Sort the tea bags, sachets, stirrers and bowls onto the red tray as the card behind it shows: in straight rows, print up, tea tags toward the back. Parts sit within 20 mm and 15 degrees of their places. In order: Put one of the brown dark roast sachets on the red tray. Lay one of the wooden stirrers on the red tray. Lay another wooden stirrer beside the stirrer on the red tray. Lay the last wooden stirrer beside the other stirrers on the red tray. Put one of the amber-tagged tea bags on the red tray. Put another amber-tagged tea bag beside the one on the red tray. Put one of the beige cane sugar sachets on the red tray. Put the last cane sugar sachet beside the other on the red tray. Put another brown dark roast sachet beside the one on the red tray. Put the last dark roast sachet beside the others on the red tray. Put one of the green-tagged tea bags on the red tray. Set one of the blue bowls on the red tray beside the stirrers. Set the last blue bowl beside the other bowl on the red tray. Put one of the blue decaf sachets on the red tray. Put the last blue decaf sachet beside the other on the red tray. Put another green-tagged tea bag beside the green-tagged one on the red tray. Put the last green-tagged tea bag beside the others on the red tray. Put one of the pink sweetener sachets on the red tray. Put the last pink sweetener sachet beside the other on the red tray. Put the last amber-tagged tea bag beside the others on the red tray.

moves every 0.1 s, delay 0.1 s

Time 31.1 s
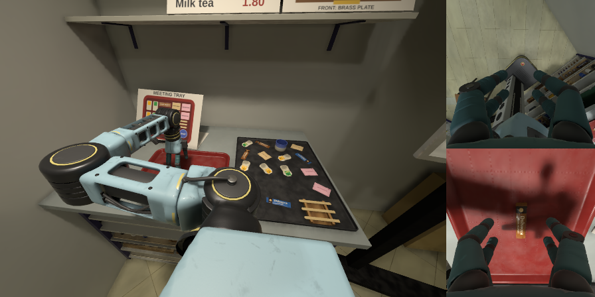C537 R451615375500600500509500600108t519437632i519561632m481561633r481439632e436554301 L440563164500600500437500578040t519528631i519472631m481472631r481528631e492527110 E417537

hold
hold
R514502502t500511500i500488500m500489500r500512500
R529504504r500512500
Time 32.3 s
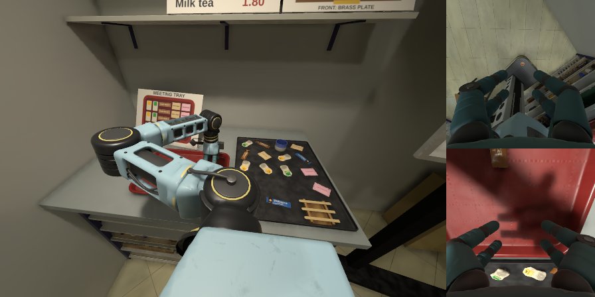C537 R494620380499600500509500600049t519467617i519533618m481536621r481466619e446555326 L440563164500600500437500578040t519528631i519472631m481472631r481528631e492527110 E417537

R580501493t500509494i500491493m500491491r500509492
R580500488t500509497i500492497m500491495r500508496
R579500483t500508499i500491498m500491497r500510498e541507539
R577500477i500494500m500492499r500505500
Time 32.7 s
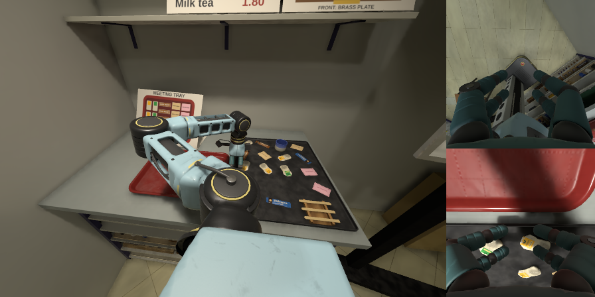C537 R521621377499600500510500600027t519479609i519522610m481524610r481477610e459556341 L440563164500600500437500578040t519528631i519472631m481472631r481528631e491527110 E417537

R575499471i500496500r500505500
R573499466500501499500t500502499i500497499m500497499r500503499
R570499461t500501500i500499500m500498500r500502500
R567499457m500499500
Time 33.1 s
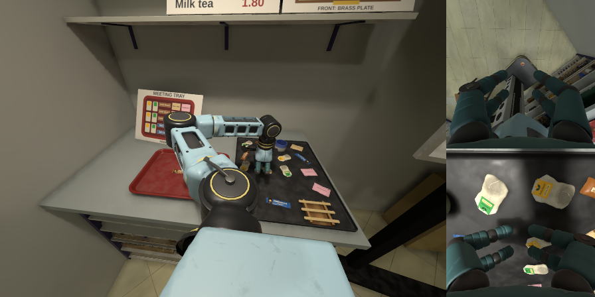C537 R547622368499600500510500600018t519483609i519517609m481518609r481483609e476558352 L440564164500600500437500577040t519528631i519472631m481472631r481528631e491527110 E417537

R564499452
R561500448
R556500446
R552501446
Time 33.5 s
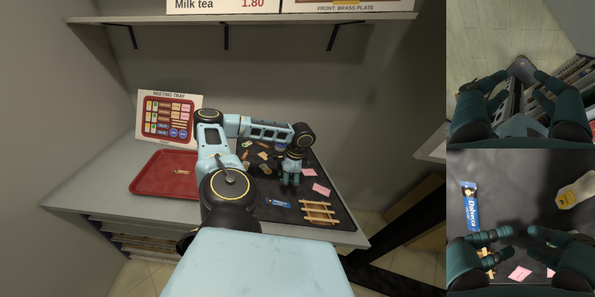C537 R571622349499600500510500599017t519483609i519517609m481517609r481483609e496558357 L440564164500600500437500578040t519528631i519472631m481472631r481528631e491527110 E417537

R544502451
R536505459
R525508472 L500500500
R514510484
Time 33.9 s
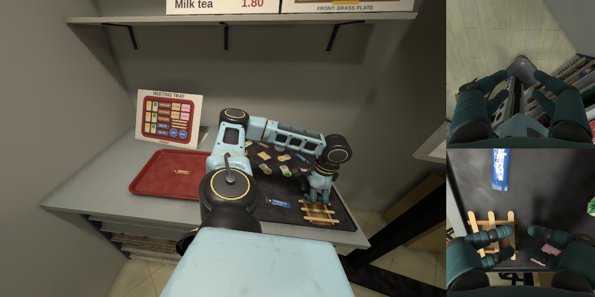C537 R583623336499600500510500599017t519483609i519517609m481517609r481483609e512559357 L440564164500600500437500578040t519528631i519472631m481472631r481528631e491527110 E417537

R506508493
hold
hold
hold
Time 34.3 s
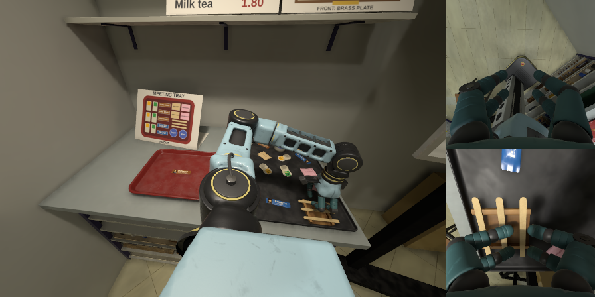C537 R586625333500600500510500599017t519483609i519517609m481517609r481483609e515559357 L440564164500600500437500578040t519528631i519472631m481472631r481528631e491527110 E417537

R500505501500501500500
R499511502
R499512502
R499509501
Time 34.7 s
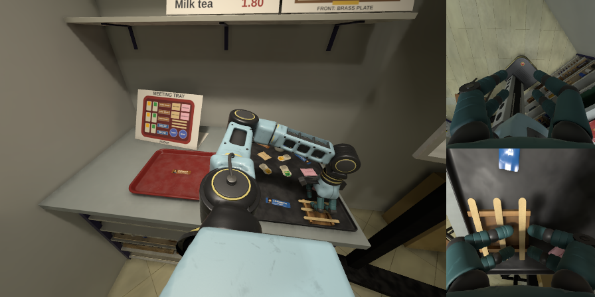C537 R586629334500600500511500599017t519483609i519517609m481517609r481483609e515560357 L440564164500600500437500578040t519528631i519472631m481472631r481528631e491527110 E417537

hold
hold
hold
Rt500505500i500495500m500495500r500505500
hold
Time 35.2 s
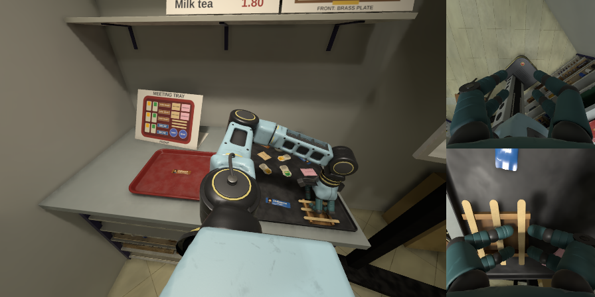C537 R586629334500600500511500599016t519484609i519516609m481516609r481484609e515560357 L440564164500600500437500578040t519528631i519472631m481472631r481528631e491527110 E417537

Rt500505500i500495500m500495500r500505500
Rt500505500i500495500m500495500r500505500
Rt500505500i500495500m500495500r500505500
Rt500505500i500495500m500495500r500505500
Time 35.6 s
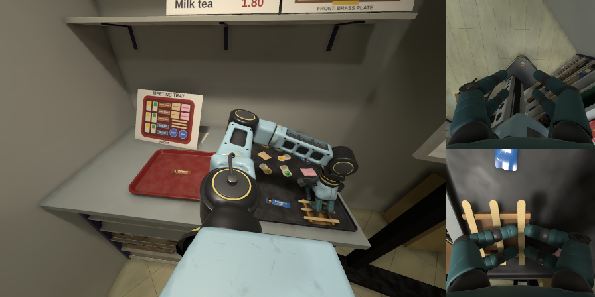C537 R586629334500600500511500599005t519490609i519511609m481511609r481489609e515560357 L440564164500600500437500578040t519528631i519472631m481472631r481528631e491527110 E417537

Rt500505500i500495500m500495500r500505500
Rt500501499i500498499m500499499r500502499
Rt500502498i500496497m500497497r500503497
Rt500502497
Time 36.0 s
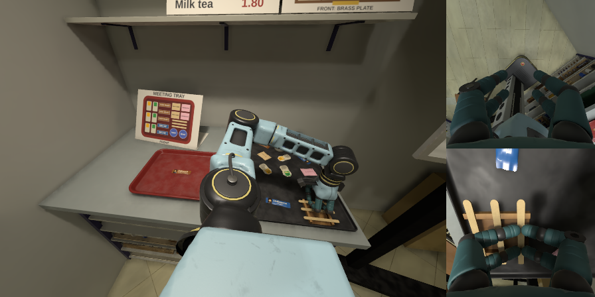C537 R586629334500600500511500599000t519492610i519509610m481509610r481492610e515560357 L440564164500600500437500578040t519528631i519472631m481472631r481528631e491527110 E417537

hold
R500497500
R500493500
R500487500
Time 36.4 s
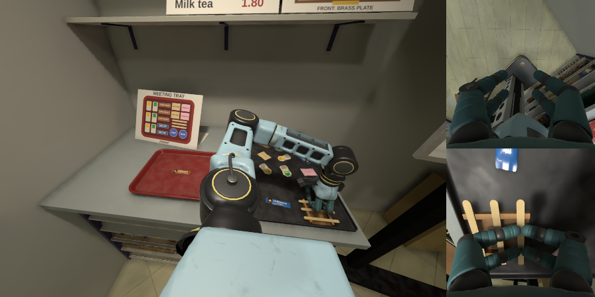C537 R586628334500600500511500599000t519492609i519509609m481509609r481492609e515560357 L440564164500600500437500578040t519528631i519472631m481472631r481528631e491527110 E417537

R500482499
R500477499
R500475499
R500481500
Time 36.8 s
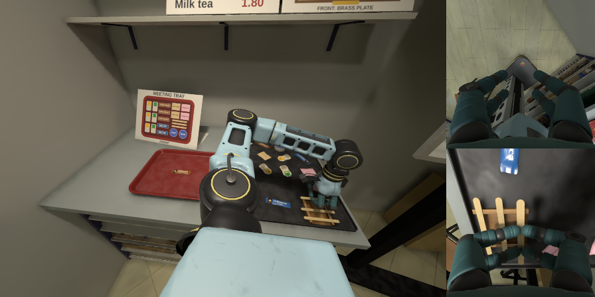C537 R586621334500600500511500599000t519492609i519509609m481509609r481492609e514559357 L440564164500600500437500578040t519528631i519472631m481472631r481528631e491527110 E417537

hold
hold
hold
hold
R492501508
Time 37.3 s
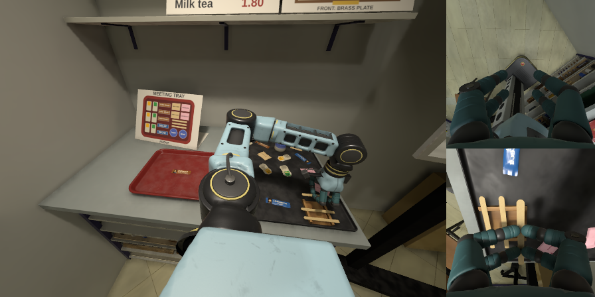C537 R586619334500600500511500599000t519492609i519509609m481509609r481492609e513559357 L440564164500600500437500578040t519528631i519472631m481472631r481528631e491527110 E417537

R483502518
R470503533
R460504544e451501503
R452505550r500502498e444501499
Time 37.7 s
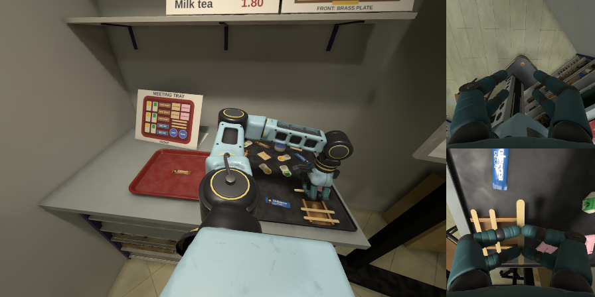C537 R575620346500600500511500599000t519492609i519509609m481509609r481492609e503558358 L440563164500600500437500578040t519528631i519472631m481472631r481528631e491527110 E417537

R448505551e443501495
R445503550e444500491
R442502548e445500487
R439501544
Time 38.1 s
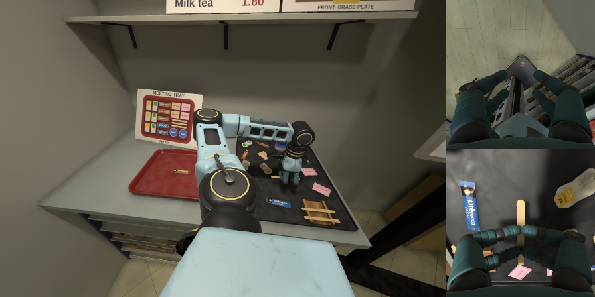C537 R559621361501600500511500599000t519492609i519509609m481509609r481492609e483558355 L440563164500600499437500578040t519528631i519472631m481472631r481528631e491527110 E417537

R436501540
R434500535
R432499530
R430499524
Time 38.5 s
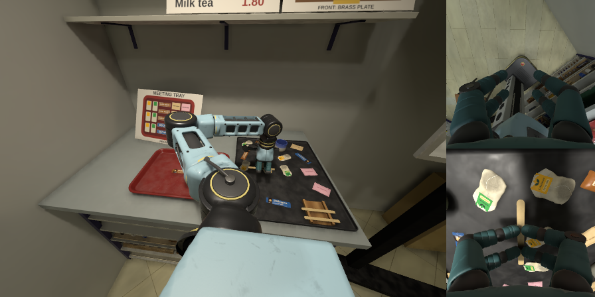C537 R536621373501600500511500599000t519492609i519509609m481509609r481492609e466557346 L440563164500600499437500578040t519528631i519472631m481472631r481528631e491527110 E417537

R429499519
R427499510e457498460
R427499501e458500455
R430498491
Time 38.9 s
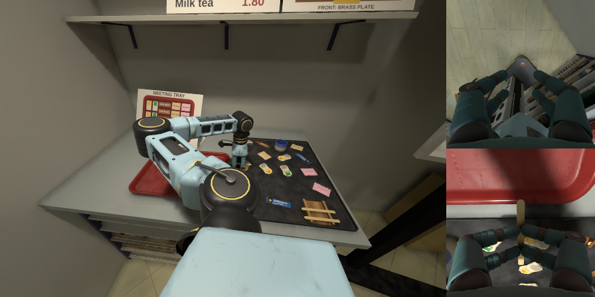C537 R508621378501600500511500599000t519492609i519509609m481509609r481492609e450557333 L440564164500600499437500578040t519528631i519472631m481472631r481528631e491527110 E417537

R435498484i500496497r500502500
R444498480
R452498479
R461498480
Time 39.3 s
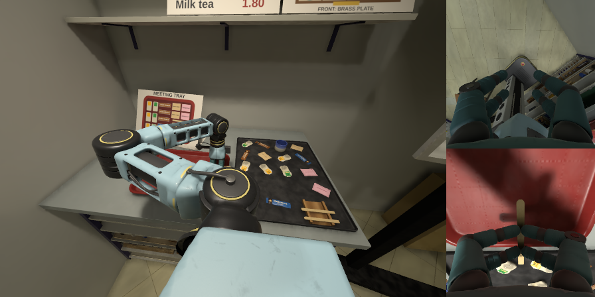C537 R489621371501600501511499599000t519492609i519508609m481509609r481492609e440556316 L440564164500600499437500578040t519528631i519472631m481472631r481528631e491527110 E417537

R469498483
R477499488
R484499492
hold
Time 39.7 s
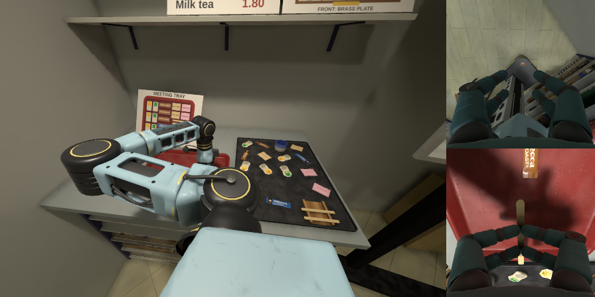C537 R481621367500600500511500599000t519492609i519508609m481509609r481492610e437555306 L440564164500600500437500578040t519528631i519472631m481472631r481528631e491527110 E417537

R497500498
hold
hold
hold
R501508500
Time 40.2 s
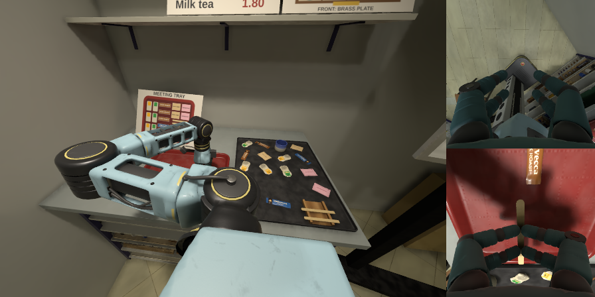C537 R480621367500600500511500599000t519492609i519508609m481509609r481492610e437555305 L440564164500600500437500578040t519528631i519472631m481472631r481528631e491528110 E417537

R501517500
R501524500
R501524500
R501520500
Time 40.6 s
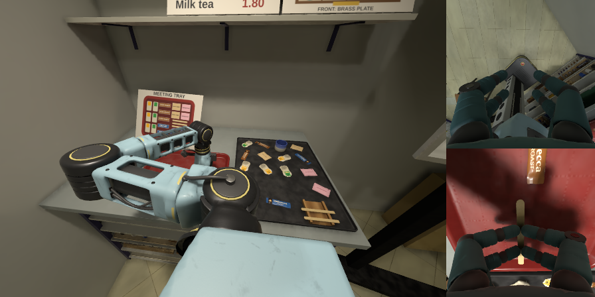C537 R480627367500600500511500599000t519492609i519508609m481509609r481492610e437558306 L440564164500600500437500578040t519528631i519472631m481472631r481528631e491528110 E417537

R501515500
R501509500
R501505500t500502499i500497498
R501502500t500501500i500499500m500499500r500501500
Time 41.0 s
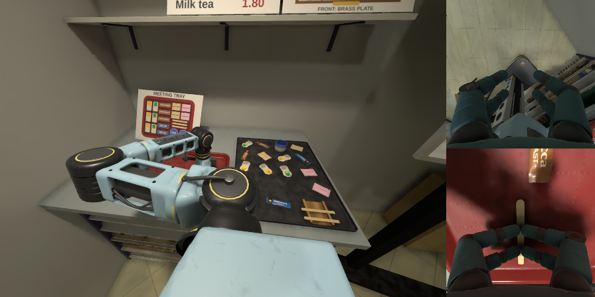C537 R480632367500600500511500599000t519492609i519508609m481508609r481492610e437560307 L440564164500600500437500578040t519528631i519472631m481472631r481528631e491528110 E417537

Rt500499500i500501500m500501500r500499500
Rt500496500i500504500m500504500r500496500
Rt500494500i500506500m500506500r500494500
Rt500494500i500506500r500493500
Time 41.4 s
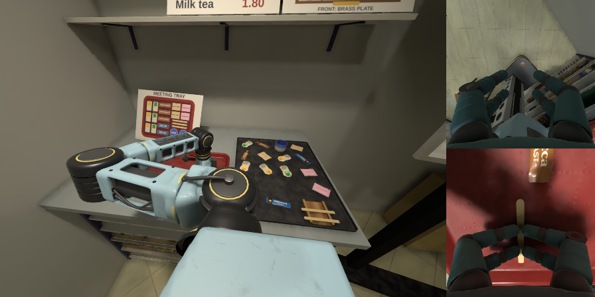C537 R480632367500600500511500599008t519488609i519512609m481512609r481488610e437560307 L440564164500600500437500578040t519528631i519472631m481472631r481528631e491528110 E417537

Rm500504500
Rr500498499
hold
hold
R503487500t500498500i500502500m500502500r500498500
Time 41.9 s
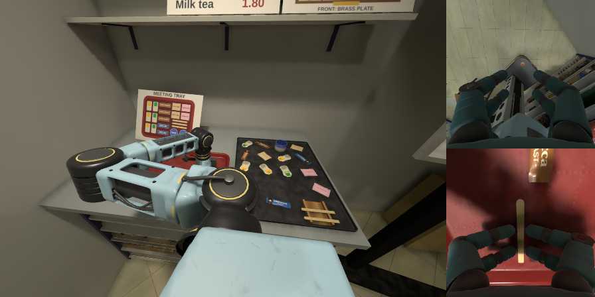C537 R480632367500600500511500599014t519485609i519515609m481515609r481485609e437560307 L440564164500600500437500578040t519528631i519472631m481472631r481528631e491528110 E417537

R509476499
R528471496
R550475493
R567484491
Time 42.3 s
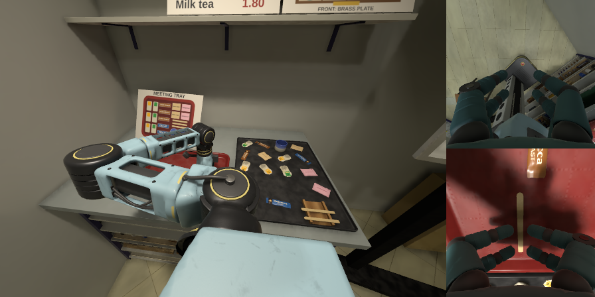C537 R488623366500600500511500599017t519483609i519517609m481517609r481483609e438557310 L440564164500600500437500578040t519528631i519472631m481472631r481528631e492528110 E417537

R575493490
R578498487
R578500483
R578500479e542508554
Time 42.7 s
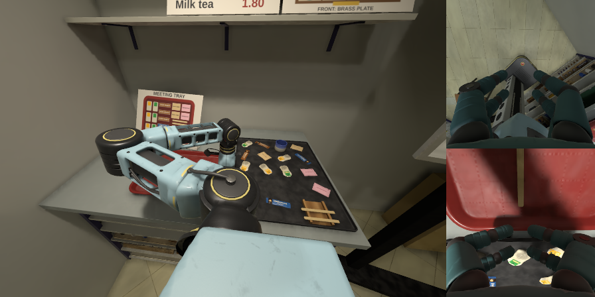C537 R514622362499600500511500599017t519483609i519517609m481517609r481483609e447557328 L440564164500600500437500578040t519528631i519472631m481472631r481528631e491528110 E417537

R577500474e546509551
R574500469
R571500463
R568500457
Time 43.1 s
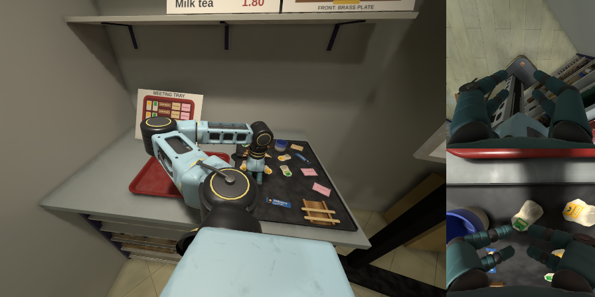C537 R539621352499600500511500599017t519483609i519517609m481517609r481483609e465558346 L440563164500600500437500578040t519528631i519472631m481472631r481528631e491527110 E417537

R566500453
R564499451
R563499450
R561500450
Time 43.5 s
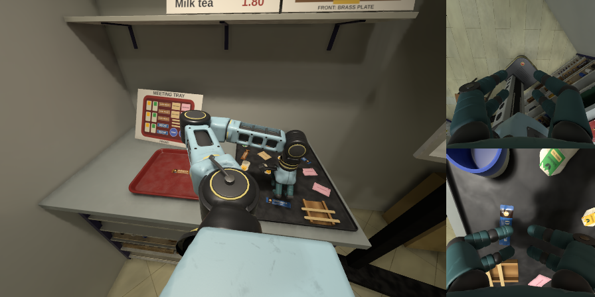C537 R561621337499600501511500599017t519483609i519517609m481517609r481483609e489559356 L440563164500600500437500578040t519528631i519472631m481472631r481528631e491527110 E417537

R558501451
R550503456
R541505464
R528508475
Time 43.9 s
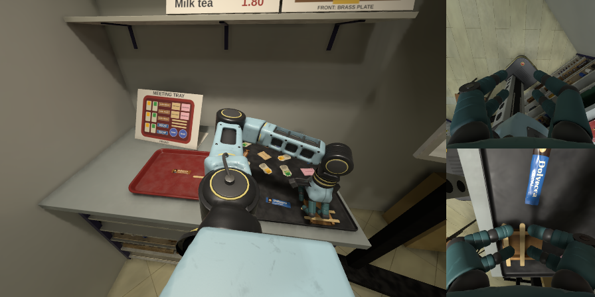C537 R577622323499600501511500599017t519483609i519517609m481517609r481483609e513559357 L440563164500600500437500578040t519528631i519472631m481472631r481528631e491527110 E417537

R517511485
hold
hold
hold
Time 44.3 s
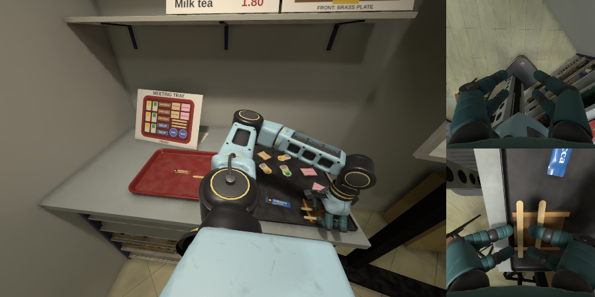C537 R583625318499600500511500599017t519483609i519517609m481517609r481483609e518560356 L440563164500600500437500578040t519528631i519472631m481472631r481528631e491527110 E417537

R500501500
hold
hold
hold
R500505499
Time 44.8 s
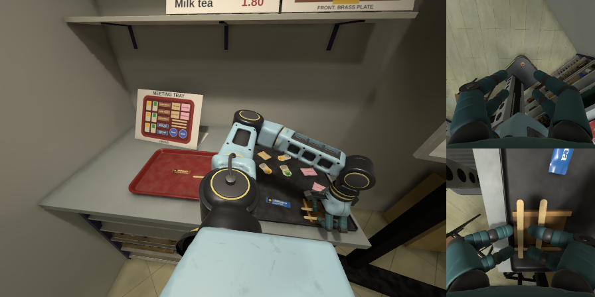C537 R584625318500600500511500599017t519483609i519517609m481517609r481483609e518560356 L440563164500600500437500578040t519528631i519472631m481472631r481528631e491527111 E417537

R501510499
R501512499
R501509499
hold
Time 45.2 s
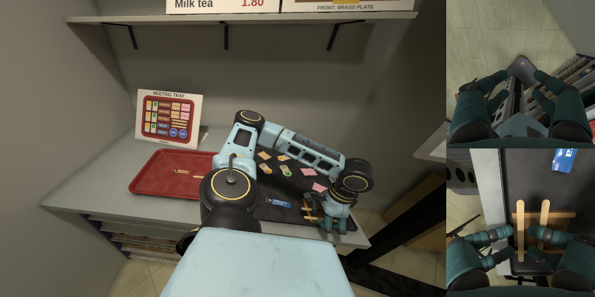C537 R584628318500600500511500599017t519483609i519517609m481517609r481483609e519560356 L440563164500600500437500578040t519528631i519472631m481472631r481528631e491527110 E417537

hold
hold
Rt500505500i500495500m500495500r500505500
R500500500
Rt500505500i500495500m500495500r500505500
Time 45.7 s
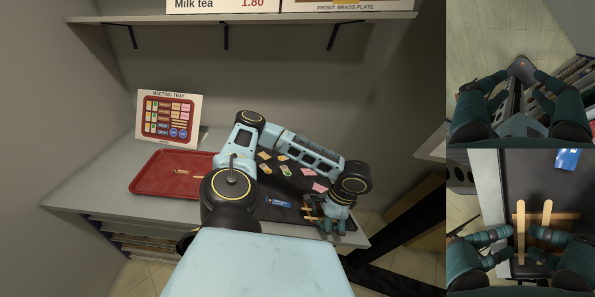C537 R584629318500600500511500599011t519486609i519514609m481514609r481486609e519560356 L440563164500600500437500578040t519528631i519472631m481472631r481528631e491527111 E417537

Rt500505500i500495500m500495500r500505500
Rt500505500i500495500m500495500r500505500
Rt500505500i500495500m500495500r500505500
Rt500505500i500495500m500495500r500505500
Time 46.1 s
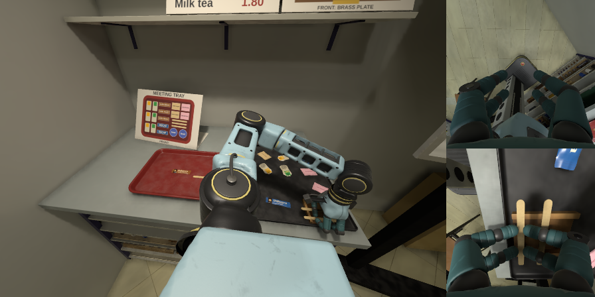C537 R584629318500600500511500599001t519492610i519509609m481509609r481491609e519560356 L440563164500600500437500578040t519528631i519472631m481472631r481528631e491527111 E417537

Rt500501499i500498499m500499499r500501499
Rt500502498i500496497m500497497r500503497
Rt500502497
R499499500
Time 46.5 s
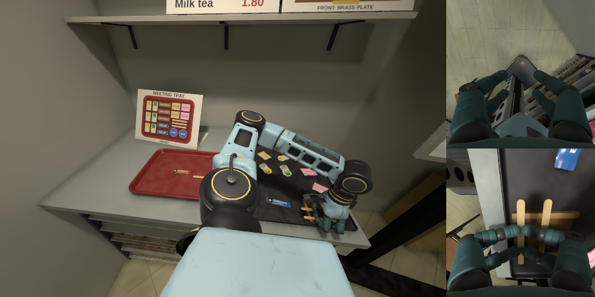C537 R584629318500600500511500599000t519492610i519509610m481508609r481492609e519560356 L440563164500600500437500578040t519528631i519472631m481472631r481528631e491527111 E417537

R499495500
R500490500
R500484500
R500479499
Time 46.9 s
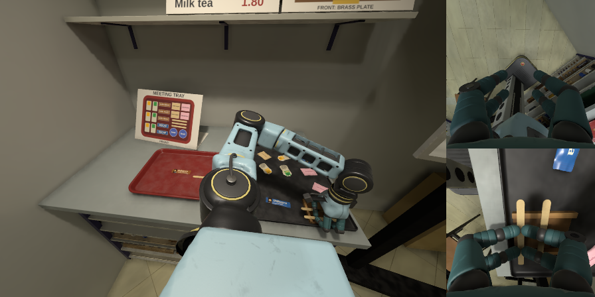C537 R584627318500600500511500599000t519492609i519509609m481509609r481492609e519560356 L440563164500600500437500578040t519528631i519472631m481472631r481528631e491527110 E417537

R500476499
R500478500
R500486500
hold
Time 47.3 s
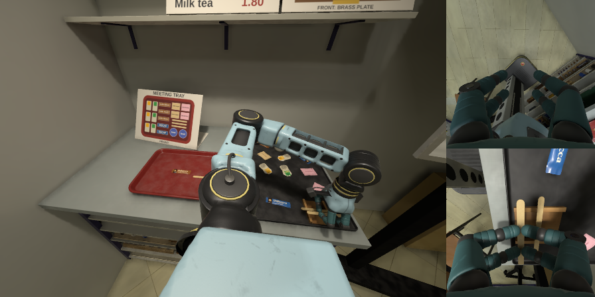C537 R584619318500600500511500599000t519492609i519509609m481509609r481492609e518559356 L440563164500600500437500578040t519528631i519472631m481472631r481528631e491527111 E417537

hold
hold
R490501508
R478502518
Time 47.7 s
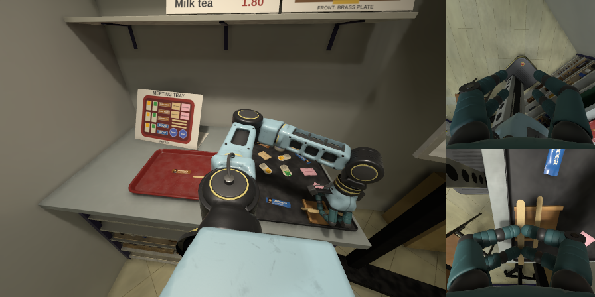C537 R583618318500600500511500599000t519492609i519509609m481509609r481492609e517559356 L440563164500600500437500578040t519528631i519472631m481472631r481528631e491527111 E417537

R463504531500499500500
R451505541
R443505547e425503498 Le500500500
R440504549
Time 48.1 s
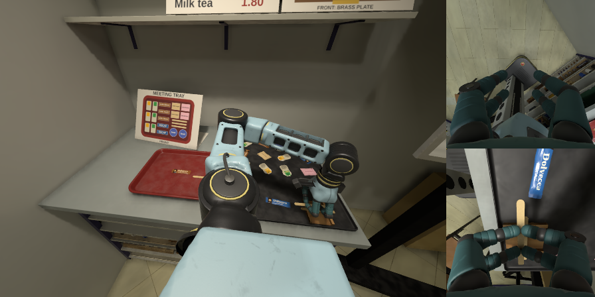C537 R571620329500600500511500599000t519492609i519509609m481509609r481492609e497559357 L440563164499600500437500578040t519528631i519472631m481472631r481528631e491527110 E417537

R439504549
R438503549
R436502547
R434500544
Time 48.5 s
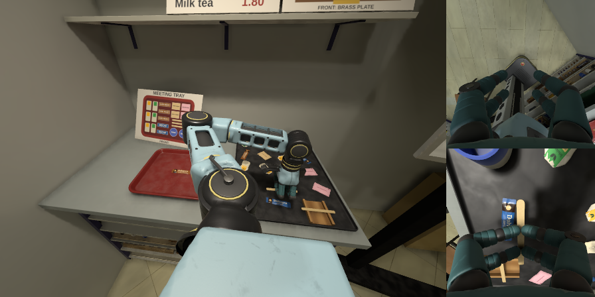C537 R547621348501600499511500599000t519492609i519509609m481509609r481492609e471559350 L440563164500600499437500578040t519528631i519472631m481472631r481528631e491527110 E417537

R431499539e440497459
R428499533e443499453
R425500525
R423500519
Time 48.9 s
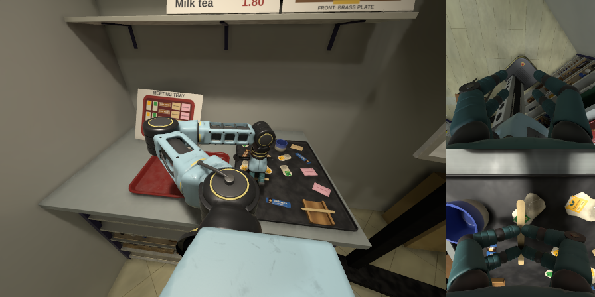C537 R523621359501600500511500599000t519492609i519509609m481509609r481492609e451558334 L440563164500600499437500578040t519528631i519472631m481472631r481528631e491527110 E417537

R424499512
R427498507
R434497502
R441498500
